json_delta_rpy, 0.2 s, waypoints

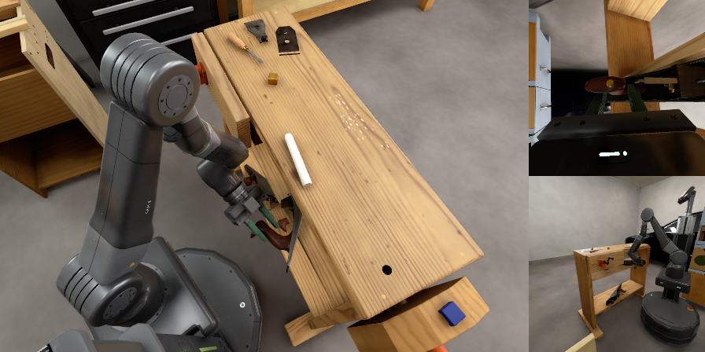R -25 -368 655, -84 -14 -53, 16 -99 0, 39. Camera -224 -199 1456, 37 -29 -88, -63 -78 -1

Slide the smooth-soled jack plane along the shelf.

{"arm": {"position": {"x": -2.6, "y": 4.5, "z": -0.5}, "rotation": {"roll": -0.3, "pitch": 0.1, "yaw": -2.3}, "grip": 0.27}}
